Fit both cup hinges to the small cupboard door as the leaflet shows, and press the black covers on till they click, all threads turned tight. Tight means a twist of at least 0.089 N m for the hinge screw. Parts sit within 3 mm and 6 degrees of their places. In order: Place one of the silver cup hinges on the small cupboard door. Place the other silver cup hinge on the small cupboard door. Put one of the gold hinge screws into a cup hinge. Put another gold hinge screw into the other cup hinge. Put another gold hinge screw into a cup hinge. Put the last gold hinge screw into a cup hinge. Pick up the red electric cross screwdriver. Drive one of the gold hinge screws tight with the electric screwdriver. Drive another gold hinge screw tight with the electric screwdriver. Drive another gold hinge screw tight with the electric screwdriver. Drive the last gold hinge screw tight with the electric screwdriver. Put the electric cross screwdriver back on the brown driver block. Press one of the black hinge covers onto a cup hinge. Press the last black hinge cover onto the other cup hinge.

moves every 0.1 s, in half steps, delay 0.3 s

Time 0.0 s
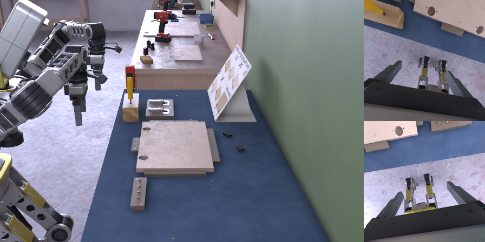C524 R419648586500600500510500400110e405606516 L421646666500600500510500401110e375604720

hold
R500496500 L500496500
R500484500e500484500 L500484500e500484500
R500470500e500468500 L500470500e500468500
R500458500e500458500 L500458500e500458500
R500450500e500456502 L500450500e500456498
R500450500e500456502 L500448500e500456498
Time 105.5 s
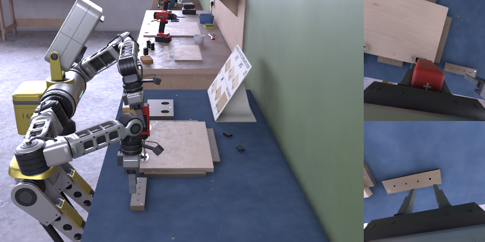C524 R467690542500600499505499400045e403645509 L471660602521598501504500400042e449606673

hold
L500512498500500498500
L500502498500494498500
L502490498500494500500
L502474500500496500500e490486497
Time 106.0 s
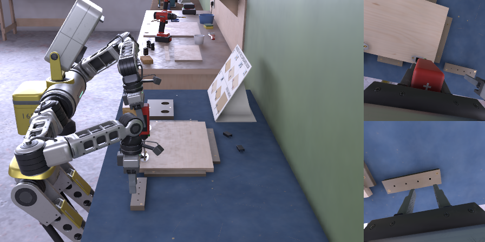C524 R467690542500600499505499400045e403645509 L471660602521598501505500400042e449606673

L500462502e486480501
L501462508
L502472528500504500500
L504480548500508500500
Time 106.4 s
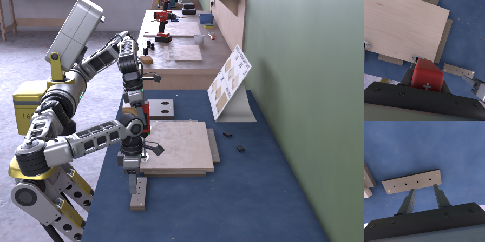C524 R467690542500600500505500400045e403645509 L471656602522598502509500400042e447604672

L505488554500508502500
L504494546500506502500
L502498526
L499498510500502500500
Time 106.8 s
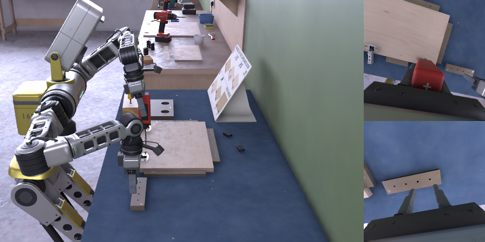C524 R467690542500600500505500400045e403645509 L472652610522598501504500400042e448602681

hold
hold
hold
hold
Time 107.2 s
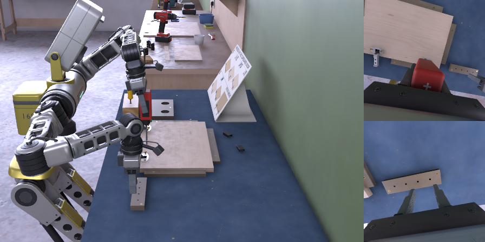C524 R467690542500600500505500400045e403645509 L472651614521598500503500400042e449602685

hold
L496510498
L494520499
L494522501
L496516500e500500502
L498512500e498498500
L498508500
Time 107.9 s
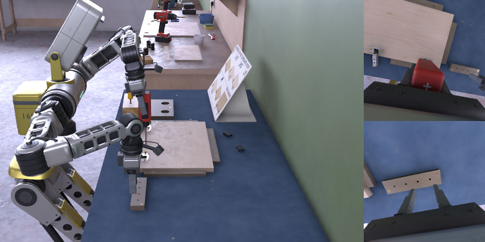C524 R467690542500600500505500400045e403645509 L471654614521598500502500400042e449602685

L498508500
L500508500
hold
L500502500
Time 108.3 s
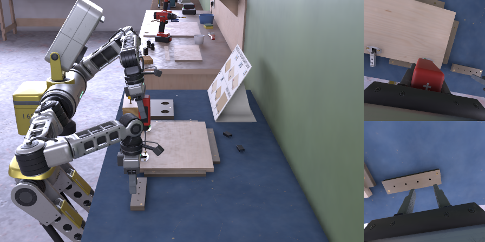C524 R467690542500600500505500400045e403646509 L470657614521598500502500400042e449603685

hold
hold
hold
L500510500
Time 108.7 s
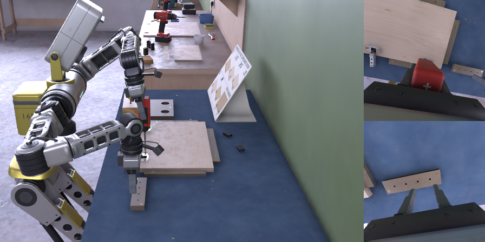C524 R467690542500600500505500400045e403645509 L470658614521598501503500400042e450603685

L500516500
L502518500
L502520498
L502522498
hold
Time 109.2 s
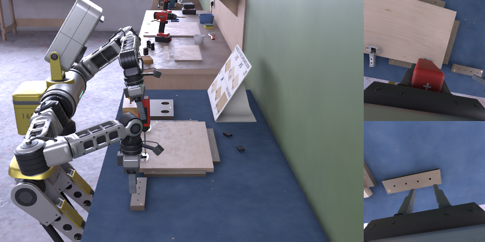C524 R467690542500600499505499400045e403645509 L470658614522598500503500400042e450603685

L502522500
L502522500
L502524500
hold
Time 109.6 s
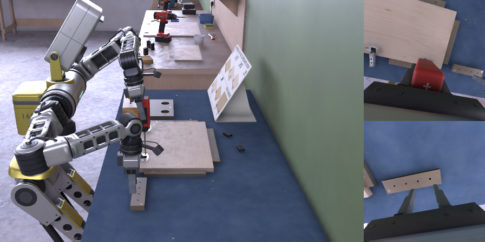C524 R467690542500600499505499400045e403645509 L470658614522598501503500400042e450603685

hold
hold
L502524498
hold
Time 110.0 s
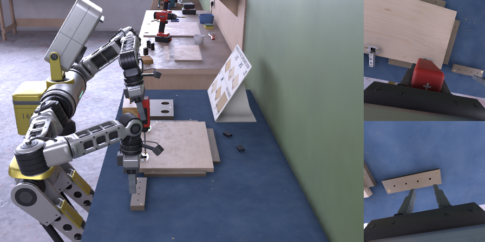C524 R467690542500600499505499400045e403645509 L470659614522598500503500400042e450603685

hold
L502522500
L502522500
L502522500
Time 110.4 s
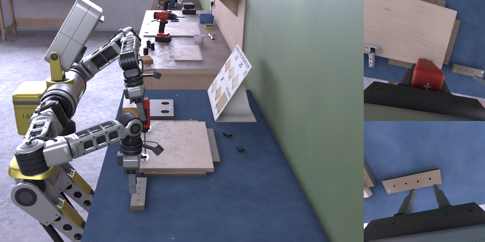C524 R467690542500600499505499400045e403645509 L470659614522598501503500400042e450603685

L502522500
L502522500
L502522498
L502522498
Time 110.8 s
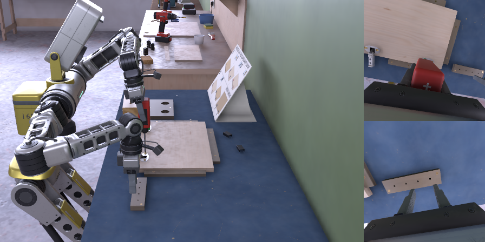C524 R467690542500600499505499400045e403645509 L470660614522598500503500400042e450604685

L502522500
L502522500
L502522500
hold
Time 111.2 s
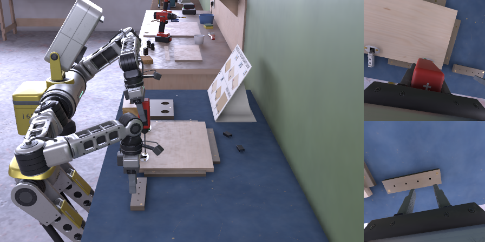C524 R467690542500600499505499400045e403645509 L470660614522598501503500400042e450604685

hold
hold
hold
hold
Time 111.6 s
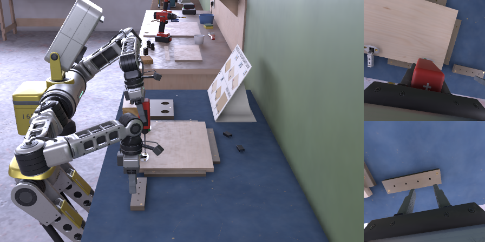C524 R467690542500600499505499400045e403645509 L470661614521598501504500400042e450604685

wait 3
L500512498500500500500
L500502498500494500500
L500492498500494502500
L500478500500494502500
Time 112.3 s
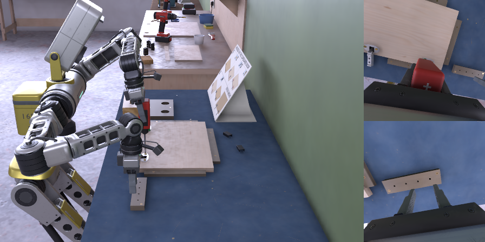C524 R467690542500600499505499400045e403646509 L470661614521598501505500400042e450604685

L500464502
L500462504
L499470516
L499480532500502498500e493484533
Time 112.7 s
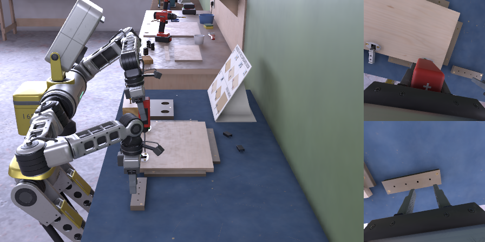C524 R467690542500600500505500400045e403646509 L470658614520598502509500400042e450603684

L499488556e495486557
L501494576500502500500e499494576
L500498590500504502500e496502591
L501498598500504500500e491506597
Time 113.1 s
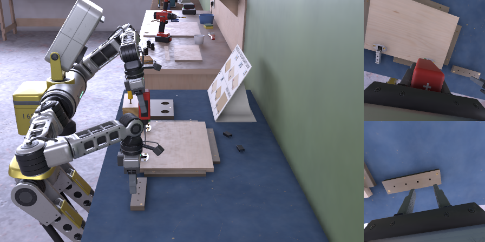C524 R467690542500600500505500400045e403645509 L470652621521598502508500400042e448600691

L499498602500504500500e483508600
L499496602e478512596
L499496599502504500500e474516591
L498498593502504500500e469520583
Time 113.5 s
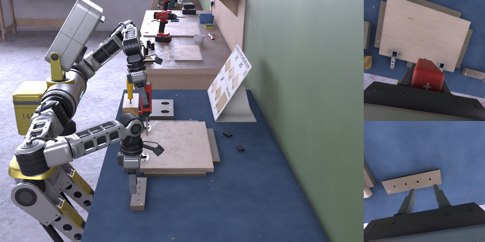C524 R467690542500600500505500400045e403645509 L471652639522598501506499400042e447601707

L499498574e472518567
L501498552500502502500e480514544
L500498526
L501498508502500500500
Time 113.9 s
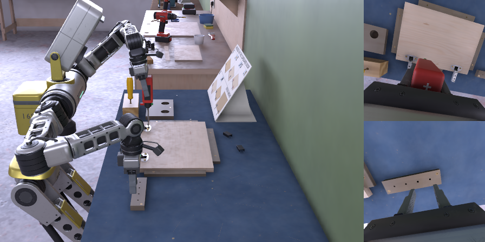C524 R467690542500600500505500400045e403645509 L470652660521598500503500400042e442604727

L500498500
hold
hold
hold
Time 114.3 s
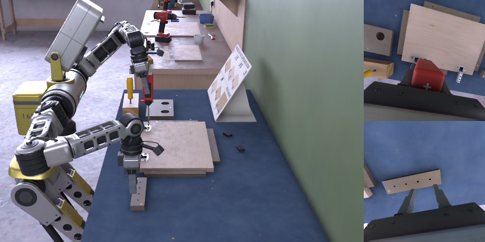C524 R467690542500600500505500400045e403645509 L470652665521598501503500400042e439606733

hold
L496508504
L493518509
L493520511
L495516507
L496512502
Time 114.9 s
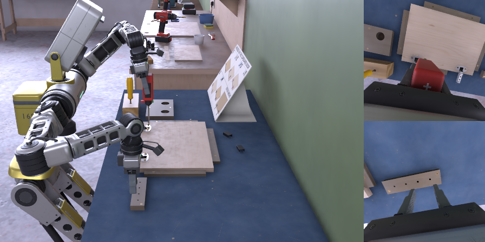C524 R467690542500600500505500400045e403645509 L470653665521598501503500400042e439607735

L498508500
L500508500
L500508500
hold
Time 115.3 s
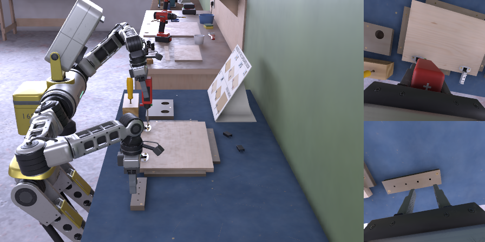C524 R467690542500600500505500400045e403645509 L469657667521598501503500400042e439608736

hold
hold
L500508500
L500516500
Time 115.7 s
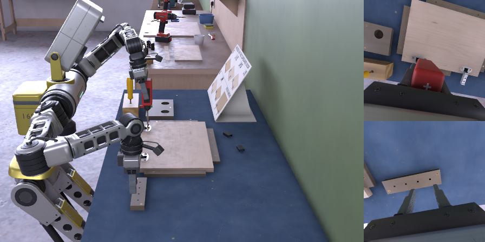C524 R467690542500600500505500400045e403645509 L469658667521598501503500400042e439609736

L500518500
L502520500
L502522500
hold
hold
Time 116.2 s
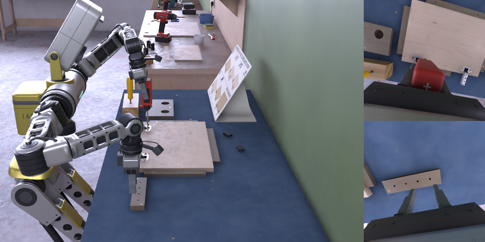C524 R467690542500600500505500400045e403645509 L469658667522598501503501400042e439609736

L502522502
hold
L502522500
L502522500
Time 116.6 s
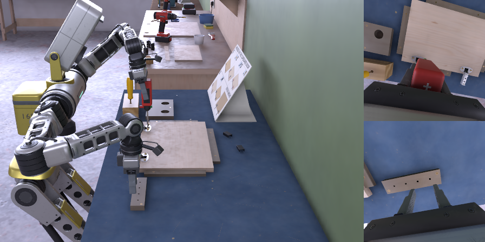C524 R467690542500600500505500400045e403645509 L469658666522598501503501400042e439609736

L502522500
L502522502
L502522502
L502522500
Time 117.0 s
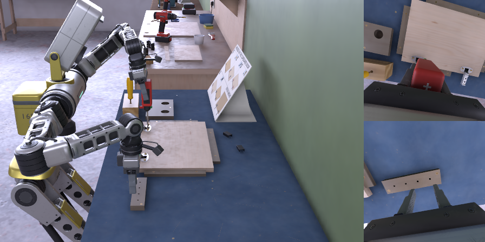C524 R467690542500600500505500400045e403645509 L469659666522598501503501400042e439609736

L502522500
L502522500
L502522502
L502522502
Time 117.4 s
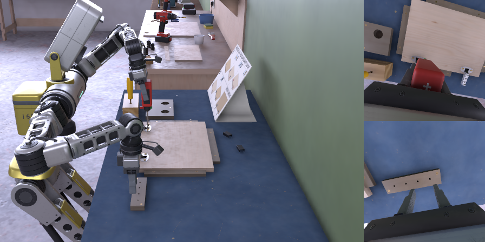C524 R467690542500600500505500400045e403645509 L469659667522598501503501400042e439609736

hold
L502522500
L502522500
L502522500
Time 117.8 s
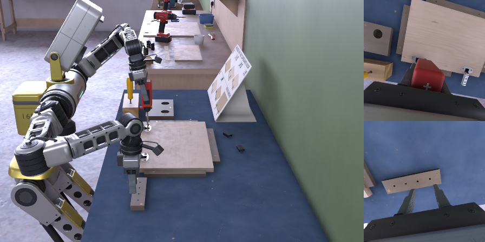C524 R467690542500600500505500400045e403645509 L469660667522598501503500400042e439610736

hold
L502522500
hold
hold
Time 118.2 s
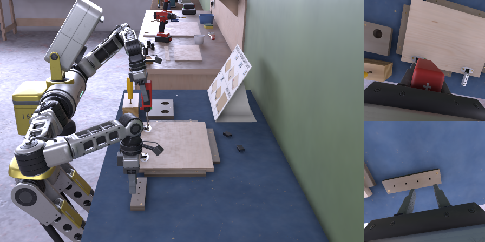C524 R467690542500600500505500400045e403645509 L469660667522598501503501400042e440610736

hold
hold
hold
hold
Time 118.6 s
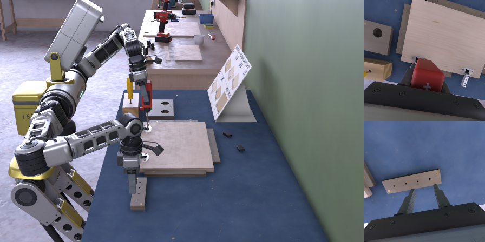C524 R467690542500600500505500400045e403645509 L469661667522598502505501400042e440610736

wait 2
L500510500498498502500
L500502500498494500500
L500488500498494500500
R500500500 L500474500498496500500
L500462502
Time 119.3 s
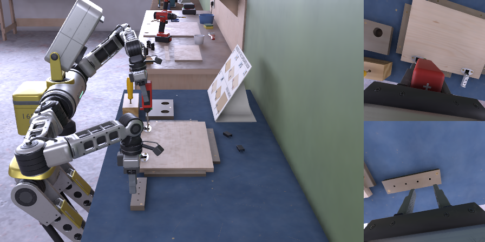C524 R467690542500600500505500400045e403645509 L469661667521598502506500400042e440610736

L501462508
L502472528500504500500e480494518
L504482548500506500500
L503490556500508500500
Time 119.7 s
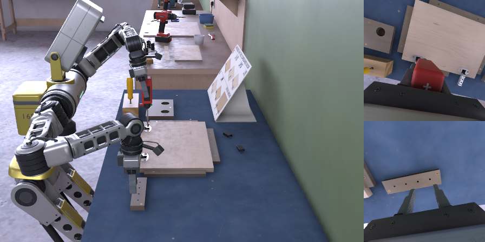C524 R467690542500600500505500400045e403645509 L469654667521598501508500400042e438608736

L502494548502508500500
L502498528
hold
hold
